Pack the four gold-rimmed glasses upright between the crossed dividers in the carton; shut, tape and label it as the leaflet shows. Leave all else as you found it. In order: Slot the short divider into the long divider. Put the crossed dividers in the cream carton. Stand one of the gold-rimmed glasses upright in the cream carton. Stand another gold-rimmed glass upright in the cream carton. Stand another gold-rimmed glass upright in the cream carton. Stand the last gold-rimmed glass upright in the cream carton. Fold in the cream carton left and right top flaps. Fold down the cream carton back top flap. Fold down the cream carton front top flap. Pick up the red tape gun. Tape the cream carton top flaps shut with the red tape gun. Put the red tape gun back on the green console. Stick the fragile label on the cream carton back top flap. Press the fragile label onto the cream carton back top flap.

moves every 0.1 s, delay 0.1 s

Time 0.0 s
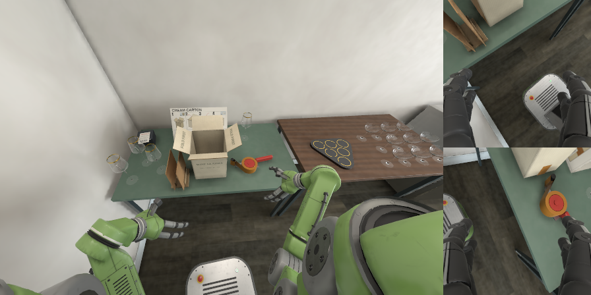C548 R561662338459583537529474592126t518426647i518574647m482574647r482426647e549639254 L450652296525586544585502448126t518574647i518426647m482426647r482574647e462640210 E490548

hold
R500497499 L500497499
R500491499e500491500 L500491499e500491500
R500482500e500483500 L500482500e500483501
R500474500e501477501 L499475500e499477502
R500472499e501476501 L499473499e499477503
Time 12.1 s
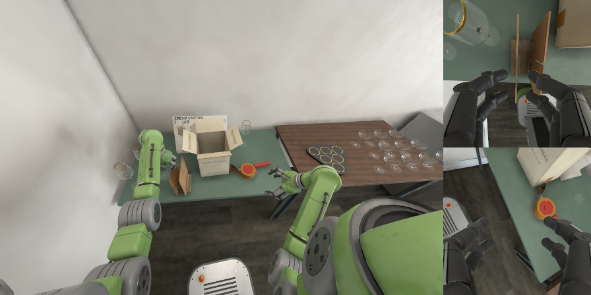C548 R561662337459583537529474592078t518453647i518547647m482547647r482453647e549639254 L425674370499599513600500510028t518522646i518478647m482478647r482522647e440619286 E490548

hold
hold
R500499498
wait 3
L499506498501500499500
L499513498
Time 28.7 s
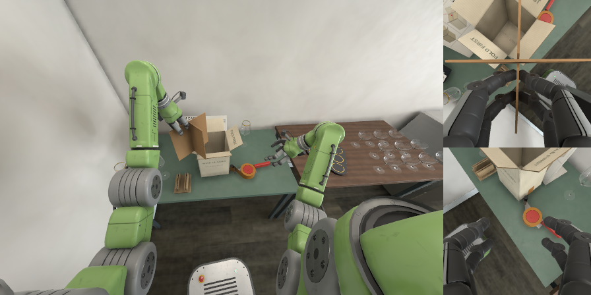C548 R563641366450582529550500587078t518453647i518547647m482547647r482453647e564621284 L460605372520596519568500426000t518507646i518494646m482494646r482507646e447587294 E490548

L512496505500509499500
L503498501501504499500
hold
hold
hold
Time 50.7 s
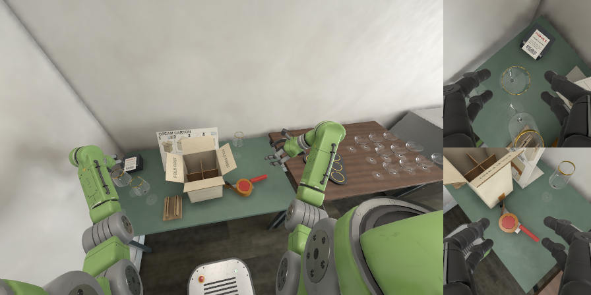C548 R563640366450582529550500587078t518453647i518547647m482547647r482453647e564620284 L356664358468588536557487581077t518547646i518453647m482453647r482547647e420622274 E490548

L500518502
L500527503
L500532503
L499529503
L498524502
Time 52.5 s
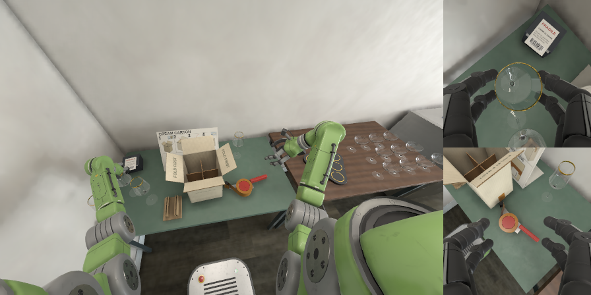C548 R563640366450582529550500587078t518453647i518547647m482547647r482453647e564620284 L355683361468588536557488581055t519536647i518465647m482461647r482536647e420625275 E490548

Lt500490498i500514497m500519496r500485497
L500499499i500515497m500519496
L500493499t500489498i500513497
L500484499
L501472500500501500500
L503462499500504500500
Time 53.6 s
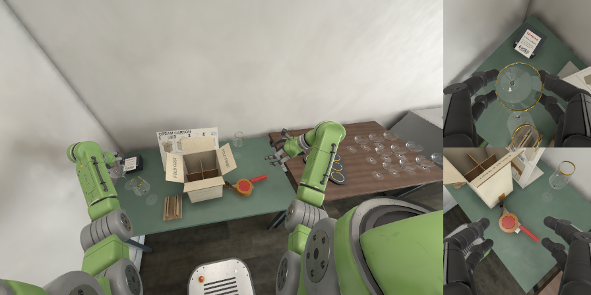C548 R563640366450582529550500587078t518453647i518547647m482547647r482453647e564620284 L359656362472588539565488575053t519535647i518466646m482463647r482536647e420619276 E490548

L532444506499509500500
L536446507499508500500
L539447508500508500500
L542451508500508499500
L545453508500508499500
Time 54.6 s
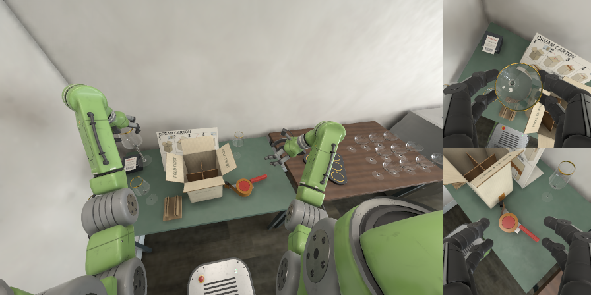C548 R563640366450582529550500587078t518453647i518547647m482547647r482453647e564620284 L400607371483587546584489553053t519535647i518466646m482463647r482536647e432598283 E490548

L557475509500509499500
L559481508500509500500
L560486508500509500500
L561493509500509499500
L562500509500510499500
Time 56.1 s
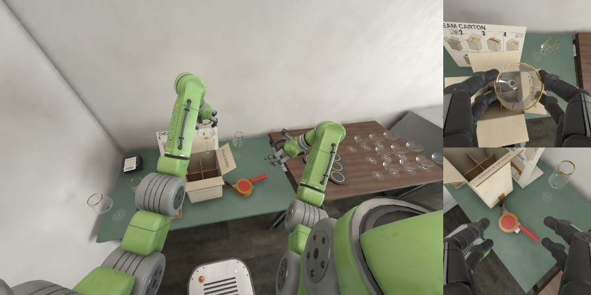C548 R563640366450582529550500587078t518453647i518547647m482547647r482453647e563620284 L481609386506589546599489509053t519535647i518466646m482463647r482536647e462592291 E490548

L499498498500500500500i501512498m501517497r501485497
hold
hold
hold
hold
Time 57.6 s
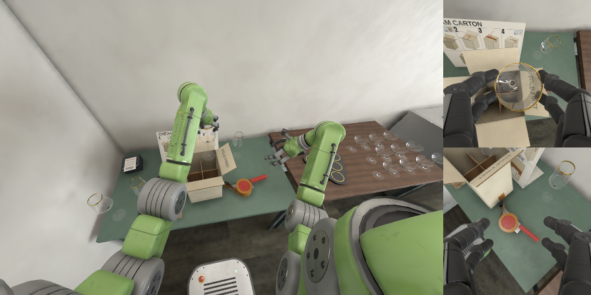C548 R563640366450582529550500587078t518453647i518547647m482547647r482453647e563620284 L482618386506589546599489508053t519535647i518466647m482463647r482536647e463596290 E490548

L499541498i501512498m501517497r501485497
L499543498i501512498m501517497r501485497
L498544498501500500500i501512498m501518497r501485497
L497546498501500499500i501512498m501518497r501485497
L497546497i501512498m501518497r501485497
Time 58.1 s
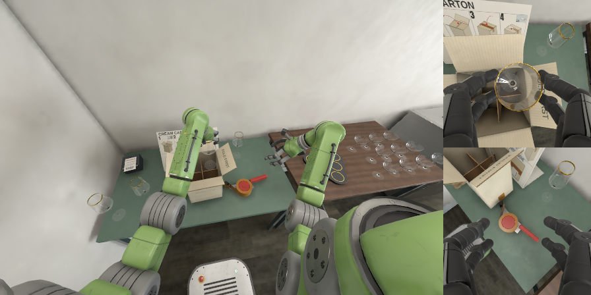C548 R563640366450582529550500587078t518453647i518547647m482547647r482453647e563620284 L482643385507588546599487508053t519535647i518466647m482463647r482536647e461610284 E490548

L497545497501500499500i501512498m501517497r501485497
L496542497502500499500i501512498m501517497r501485497
L496539497502500498500i501512498m501518497r501485497
L497537497i501512498m501518497r501485497
L497535498501500499500i501512498m501518497r501485497
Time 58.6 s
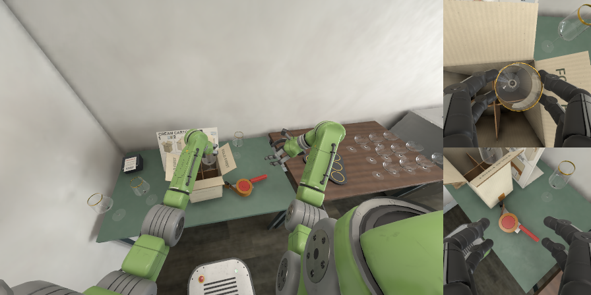C548 R563640366450582529550500587078t518453647i518547647m482547647r482453647e563620284 L481663385509587548599485508053t519535647i518466647m482463647r482536647e459618280 E490548

L497533498501500499500i502512498m502518497r502485497
L498529498i502512498m502517497r502485497
L499523498t499489498i502512498m502517497r502485497
L499517498i502512498m502518497r502485497
L499513498i502512498m502518497r502485497
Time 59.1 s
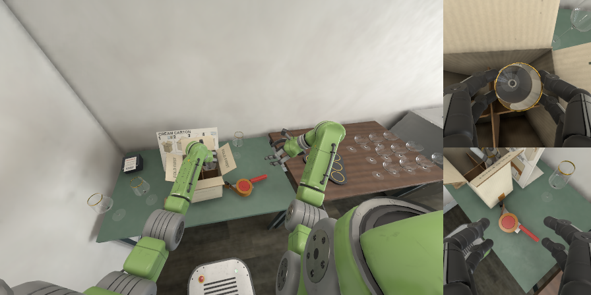C548 R563640366450582529550500587078t518453647i518547647m482547647r482453647e563620284 L480678384510587548598484508053t519535647i518466647m482462647r482535647e459623278 E490548

L499507498i502512498m502518497r502485497
Li502512498m502518497r502485497
Li502512498m502518497r502485497
Li502512498m502518497r502485497
L499500499t500492498i501509498m501513498r501489498
Lt500497500i500503500m500505500r500496500
L498499499t500501500i500499500m500499500r500501500
L498495499t500501500i500499500m500499500r500501500
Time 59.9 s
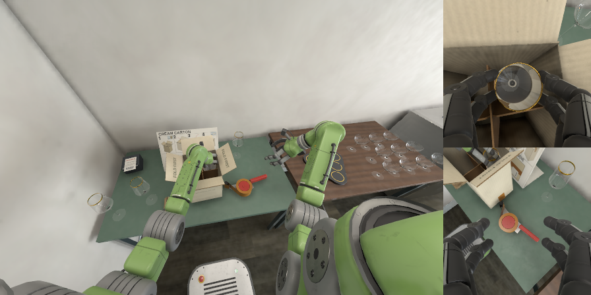C548 R563640366450582529550500587078t518453647i518547647m482547647r482453647e563620284 L480681385510587548598484508054t519536647i518466647m482462647r482536647e459624278 E490548

L498488498t500502500i500498500m500498500r500502500
L499473499t500502500i500498500m500498500r500502500
L499461498500499500500t500503500i500497500m500498500r500503500
L497453498499496499500i500496500m500499500
L491451497497491499500m500501500
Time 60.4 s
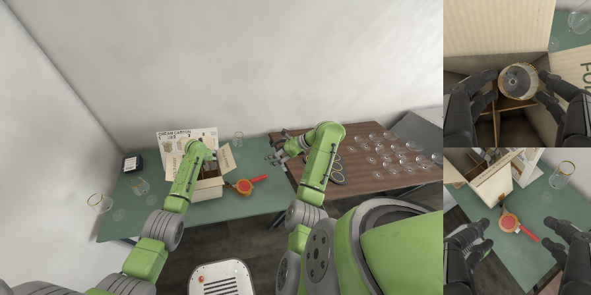C548 R563640366450582529550500587078t518453647i518547647m482547647r482453647e564620284 L479672384510587549598484508060t519539647i518463647m482459647r482539647e459622278 E490548

L474455494495484498500m500501500
L457463489495480498500
L444474484495479499500
L439482481496481499500
L437489478496483499500
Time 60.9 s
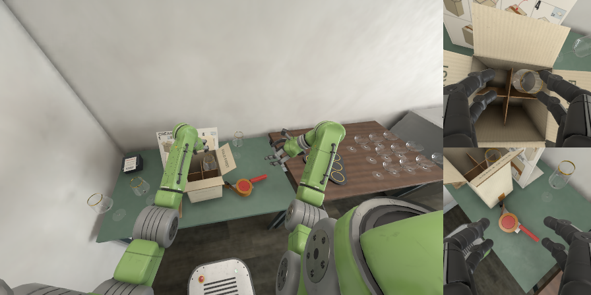C548 R563640366450582529550500587078t518453647i518547647m482547647r482453647e563620284 L464651380500590544592483535064t519540647i518460647m482460647r482540647e455614278 E490548

L437493477497484500500
L437497475498485501500
L438500474498486501500
L439503472498487500500
L440505471498487500500
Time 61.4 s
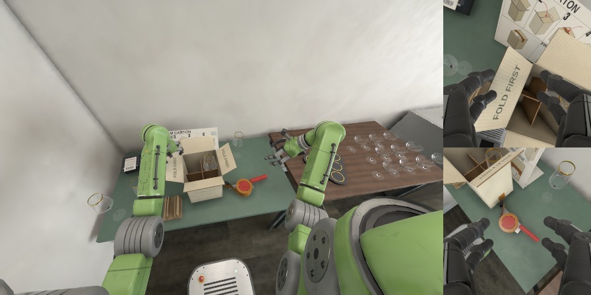C548 R563640366450582529550500587078t518453647i518547647m482547647r482453647e564620284 L433648369489591539579484559064t519540647i518460647m482460647r482540647e446614271 E490548

L441507469498488500500
L442508468499488501500
L442509467499489501500
L443511466499489501500
L444511466499489501500
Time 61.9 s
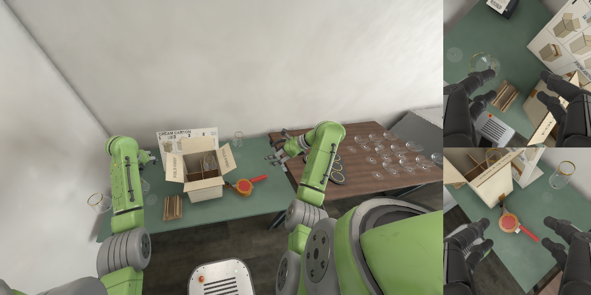C548 R563640366450582529550500587078t518453647i518547647m482547647r482453647e564620284 L403652353482592534565485574064t519540647i518460647m482460647r482540647e440616262 E490548

L445512465499489501500
L445512466499489501500
L445513465499489501500
L445513466499489501500
L445511467500489501500
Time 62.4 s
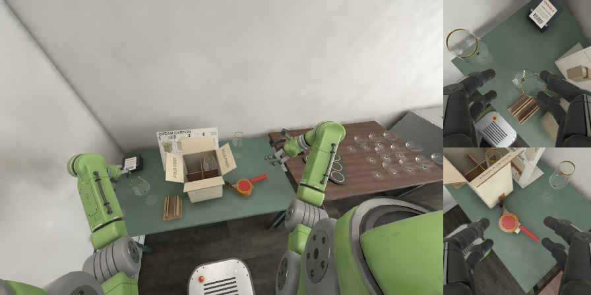C548 R563640366450582529550500587078t518453647i518547647m482547647r482453647e564620284 L374658336476593529550487586064t519540647i518460647m482460647r482540647e433618257 E490548

L448509471500490502500
L452507475500491502500
L464504482500493502500
L477502489500496501500
L490500495500498501500
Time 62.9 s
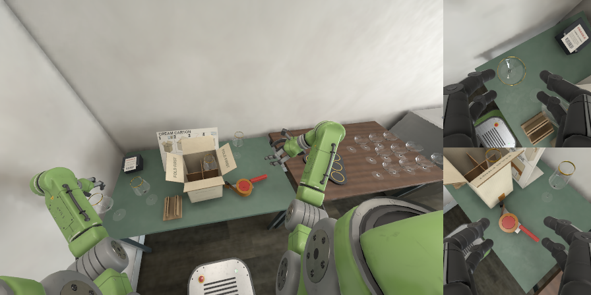C548 R563640366450582529550500587078t518453647i518547647m482547647r482453647e564620284 L350663322470592524535487593064t519540647i518460647m482460647r482540647e425618257 E490548

hold
hold
hold
hold
hold
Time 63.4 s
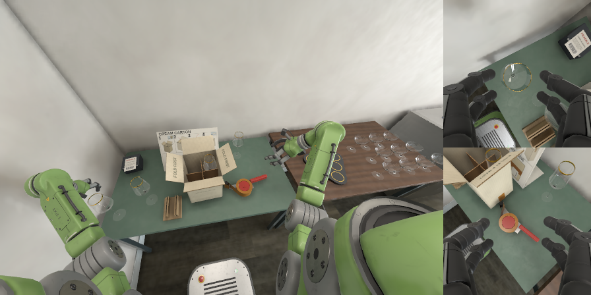C548 R563640366450582529550500587078t518453647i518547647m482547647r482453647e564620284 L347663321469592523534488593064t519540647i518460647m482460647r482540647e424618257 E490548

L501500500
L502500500
hold
hold
hold
L500505500t500506500i500494500m500494500r500506500
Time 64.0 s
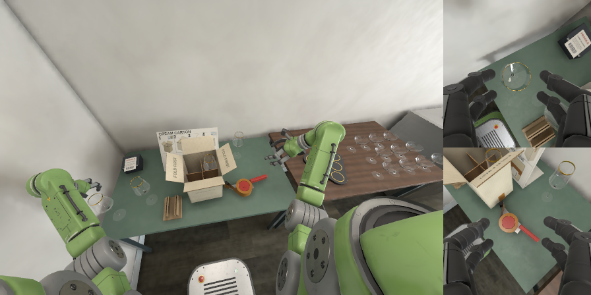C548 R563640366450582529550500587078t518453647i518547647m482547647r482453647e564620284 L347663322469592523534488593064t519540647i518460647m482460647r482540647e424618257 E490548

L499513501t500507500i500493500m500493500r500507500
L499524503
L498531505
L497531504
L497527502
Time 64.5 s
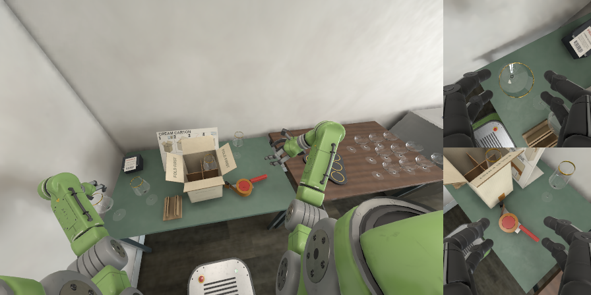C548 R563640366450582529550500587078t518453647i518547647m482547647r482453647e564620284 L346676324469592523534488593077t519547647i518454647m482453647r482547647e423621258 E490548

L497520500
L499515499
L499507499
hold
hold
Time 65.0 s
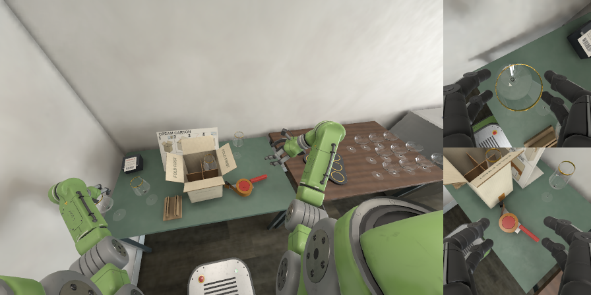C548 R563640366450582529550500587078t518453647i518547647m482547647r482453647e564620284 L345682324469592523534488593077t519547647i518454647m482453647r482547647e422623258 E490548

hold
Lt500494500i500505500m500505500r500495500
Lt500489500i500511500m500511500r500489500
Lt500488500i500512500m500511500r500489500
Lt500489500i500512500m500512500r500488500
Lt500500499i500501500m500501500r500499500
Lt500497499i500505499m500508499r500494499
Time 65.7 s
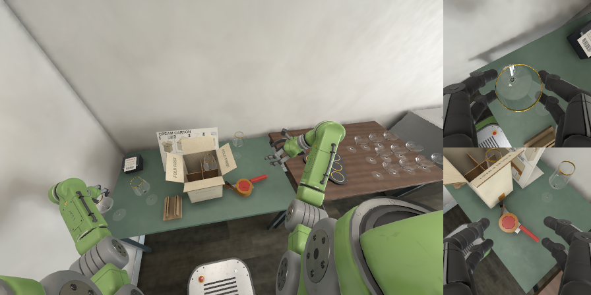C548 R563640366450582529550500587078t518453647i518547647m482547647r482453647e564620284 L345682324469592523534488593055t519536647i518465647m482462647r482537647e423623258 E490548

Lt500492498i500511497m500515497r500488497
Lt500488498i500515496m500518496r500484496
L501495500i500514497
L501489499r500485497
L501478500
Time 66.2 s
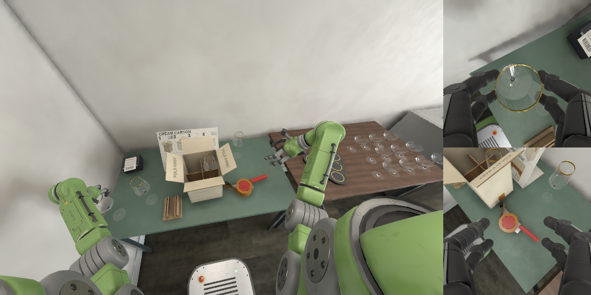C548 R563640366450582529550500587078t518453647i518547647m482547647r482453647e564620284 L346681324469592523534488593052t519535646i518467646m482464647r482535646e423623258 E490548

L501468500500501501500
L503456504500503501500
L508448509500505500500
L512441515500507500500
L516441520500508500500
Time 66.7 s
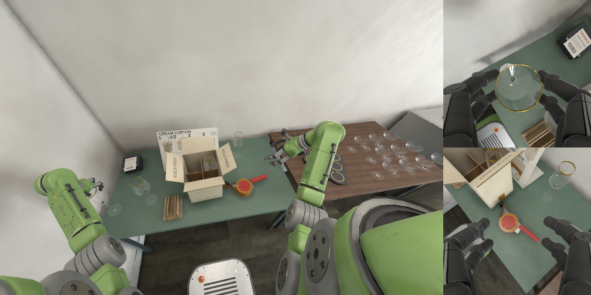C548 R563640366450582529550500587078t518453647i518547647m482547647r482453647e564620284 L347665326469592525537488592052t519535646i518467646m482464646r482535646e423618259 E490548

L519443524500509499500
L523445528499510499500
L526448529499511500500
L529450529500511500500
L531453529500512500500e501477520
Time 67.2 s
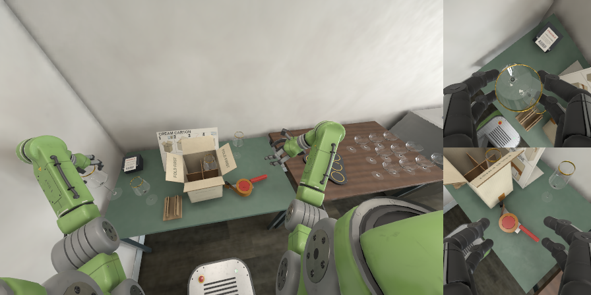C548 R563640366450582529550500587078t518453647i518547647m482547647r482453647e564620284 L358634340474592529554489584052t519535646i518467646m482464646r482535646e422602268 E490548

L534454530500513500500e502477523
L537457530499513500500
L540458529500514499500
L543462527500515499500
L546464526500515500500
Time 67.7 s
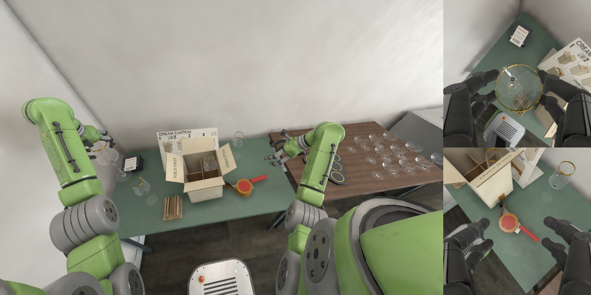C548 R563641366450582529550500587078t518453647i518547647m482547647r482453647e564620284 L375615355480592533570490571052t519535646i518467646m482464646r482535646e424593276 E490548

L549467525500515500500
L551470523500516500500
L553473520500516499500
L556475518500517499500e516485515
L558479515500517499500e518487513
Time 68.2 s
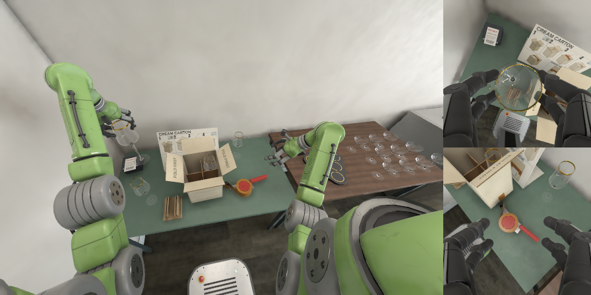C548 R563641366450582529550500587078t518453647i518547647m482547647r482453647e564620284 L400599368490592537586490550052t519535646i518467646m482464646r482535646e430581283 E490548

L559482513500517500500
L561484509500517500500
L562488506500516499500
L562490503500516499500
L562493500500516499500e522498506
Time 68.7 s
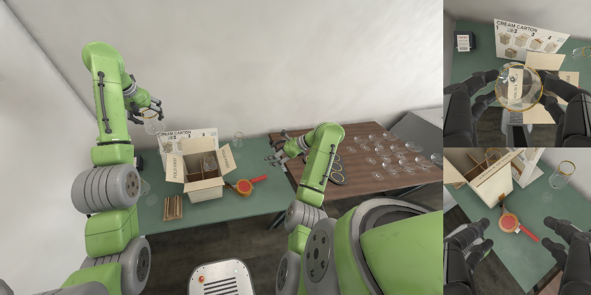C548 R563641366450582529550500587078t518453647i518547647m482547647r482453647e564620284 L434590375502593537598490520052t519535646i518467646m482464646r482535646e443574288 E490548

L562496497500515499500e523501505
L563497495500514499500e524500502
L562497493500514499500e524500501
L562500490500513499500
L562501488500512500500
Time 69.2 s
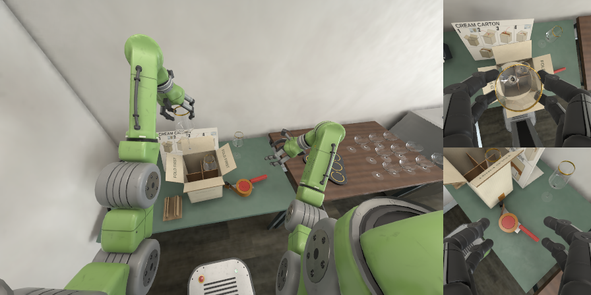C548 R563640366450582529550500587078t518453647i518547647m482547647r482453647e564620284 L464588374511593536599490496052t519535646i518467646m482464646r482535646e453574288 E490548

L562501487500512500500
L561502486500511499500
L560502485500510499500e525502498
L557501484500509499500e525502499
L553501484500508499500e524500499
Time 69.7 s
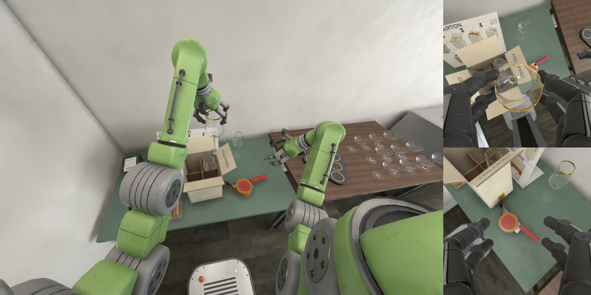C548 R563640366450582529550500587078t518453647i518547647m482547647r482453647e563620284 L499589368518593532596490475052t519535646i518467646m482464646r482535646e469574286 E490548

L542500487500506499500e519499499
L529499491e514498500
L515499494500502499500e508499501
L504499496e503500501
L499499498e501500501
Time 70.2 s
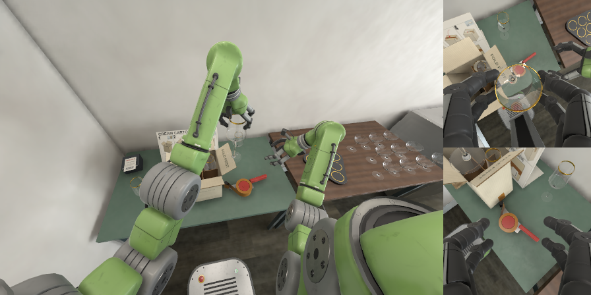C548 R563640366450582529550500587078t518453647i518547647m482547647r482453647e563620284 L515590364521593531594489468052t519535646i518467646m482464646r482535646e474574286 E490548

Le501499501
hold
B500498504
B499493515
B497484531
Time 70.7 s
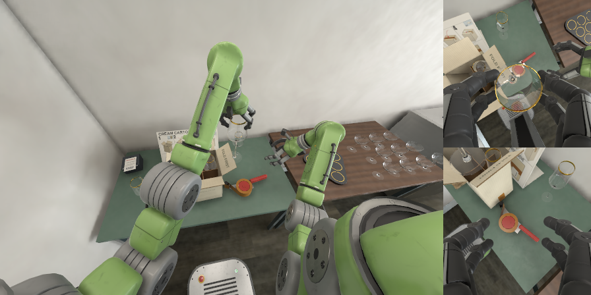C548 R563640366450582529550500587078t518453647i518547647m482547647r482453647e563620284 L516590364521593530594489468052t519535646i518467646m482464646r482535646e475574286 E490548

Li501512498r501485497 B496476548
B495470561
B495466569
B494463573
B495464572
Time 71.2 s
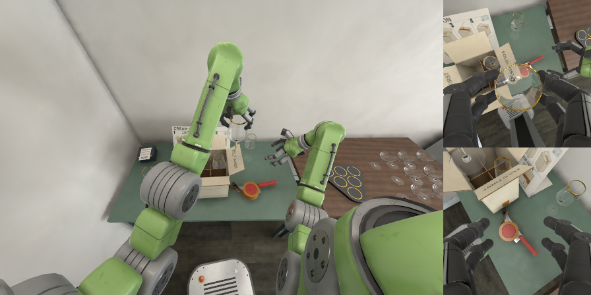C548 R563640366450582529550500587078t518453647i518547647m482547647r482453647e564620284 L516590364522593531594489468052t519535646i518467646m482464646r482535646e475574286 E490548

B495467567
B496472558
B496478545
B498486528
B499494512
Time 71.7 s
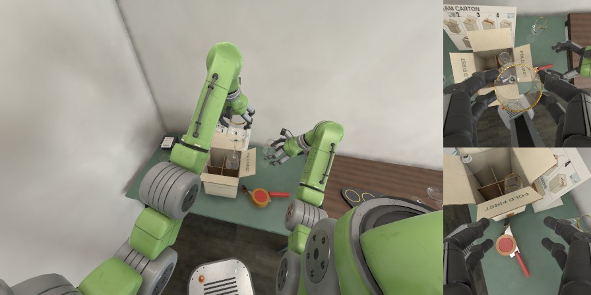C548 R562640366450582529550500587078t518453647i518547647m482547647r482453647e562620284 L515590364521593530594489468052t519535646i518467646m482463646r482535646e473574286 E490548

hold
hold
hold
hold
hold
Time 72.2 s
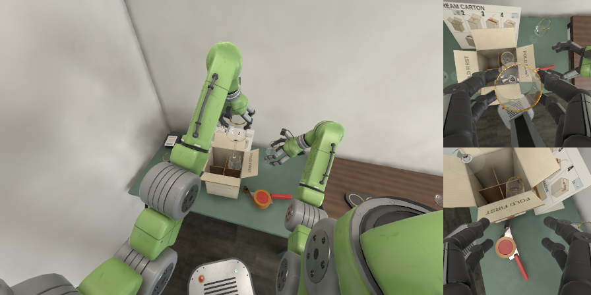C548 R563640366450582529550500587078t518453647i518547647m482547647r482453647e564620284 L516590364522593531594489468052t519535646i518467646m482464646r482535646e475574286 E490548

L501506498
L499515498
L497529497
L497538497
L498545497
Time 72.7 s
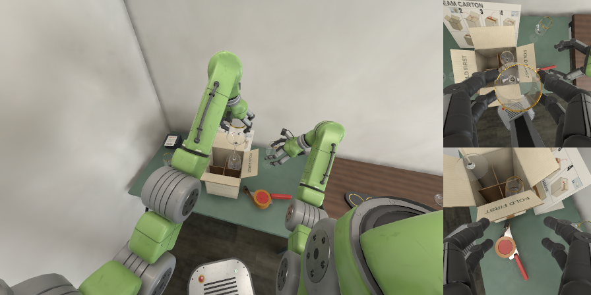C548 R563640366450582529550500587078t518453647i518547647m482547647r482453647e563620284 L515596363521593530594489468052t519535646i518467646m482464646r482535646e473578284 E490548

L499546498
Re501499501 L499546498500501500500e497533495
L499545498
L499543498
L499541498
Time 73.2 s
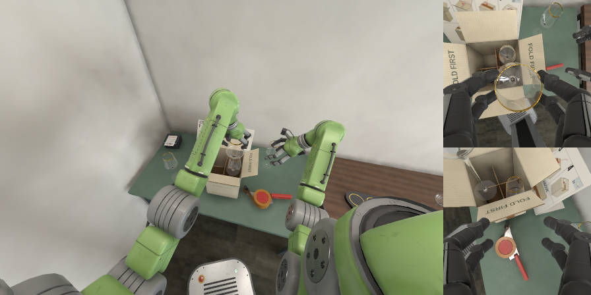C548 R563639366450582529550500587078t518453647i518547647m482547647r482453647e563619284 L516619363522593530594489467052t519535646i518467646m482464646r482535646e472594281 E490548

L498542498500500499500
L497544498
L497545499500500499500
L497546499500500498500
L497545499
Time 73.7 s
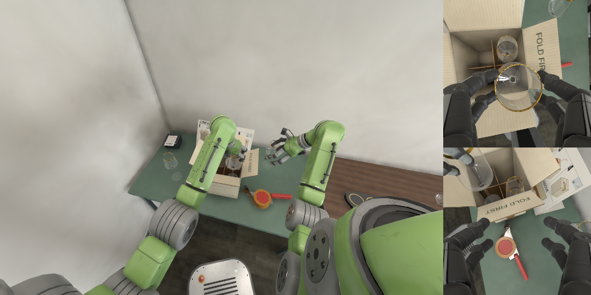C548 R563639366450582529550500587078t518453647i518547647m482547647r482453647e563619284 L515642363523593530594488467052t519535646i518467646m482464646r482535646e470606277 E490548

L496542499
L496538499501500499500
L496536500501500498500
L497535499
L497533499500500498500
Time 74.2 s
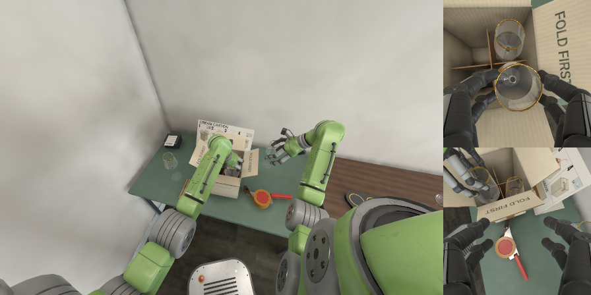C548 R563639366450582529550500587078t518453647i518547647m482547647r482453647e563619284 L514663363525592530593486467052t519535646i518467646m482464646r482535646e468615274 E490548

L498528499
L498524499
L498517499i501513498m501517496r501485497
L499513498
L499507498
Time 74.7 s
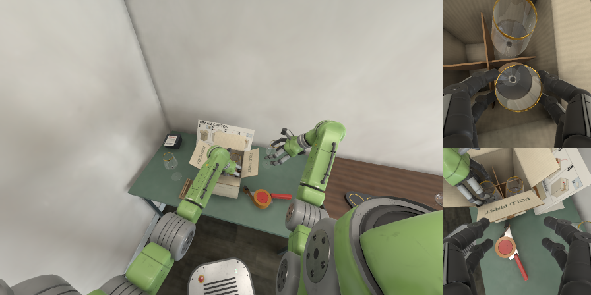C548 R563639366450582529550500587078t518453647i518547647m482547647r482453647e563619284 L513678364526592529593484467052t519535646i518467646m482464646r482535646e467620274 E490548

hold
hold
Lt499493499i501509499m501513498r501489498
L498499499t500498500i500503500m500504500r500496500
L498496499t500501500i500499500m500499500r500501500
L498489498t500501500i500499500m500499500r500501500
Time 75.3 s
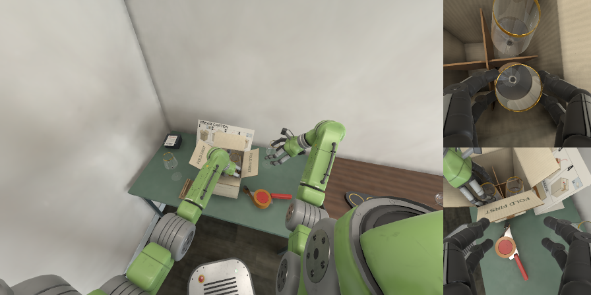C548 R563639366450582529550500587078t518453647i518547647m482547647r482453647e563619284 L513679364526592529593484467053t519536647i518466647m482463647r482536646e467621274 E490548

Re500499501 L499475498t500502500i500498500m500498500r500502500e500497500
L499462499t500502500i500498500m500498500r500502500
L498454500500498500500t500503500i500495500r500503500
L494450503500496501500i500496500m500499500
L482453510500491501500
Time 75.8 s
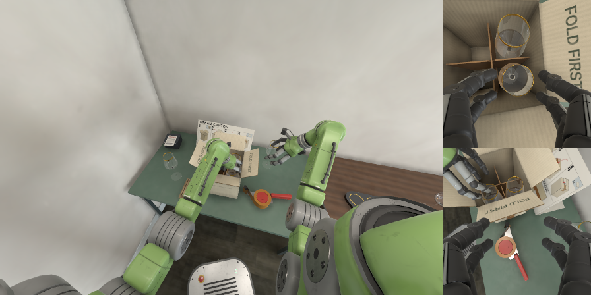C548 R563639366450582529550500587078t518453647i518547647m482547647r482453647e563618284 L512663364526592530594484469060t519539646i518462647m482460647r482539646e467617274 E490548

L467458518499486500500t500501500
L454466521499485500500
L446474521500486502500
L441483519501490504500
L439489517501492505500
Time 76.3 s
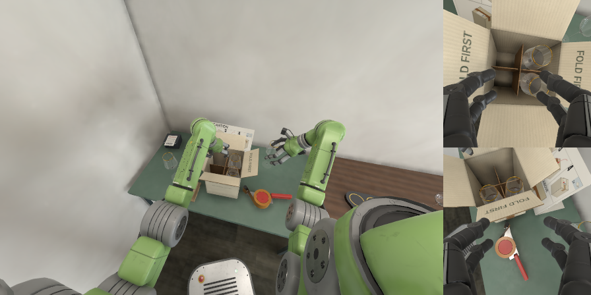C548 R563639366450582529550500587078t518453647i518547647m482547647r482453647e563618284 L492646373517592535598486490063t519540646i518461647m482460647r482540646e463608279 E490548

L438494514501495506500
L438498512501497506500
L437503511501498507500
L437507510501498508500
L438512508500499508500
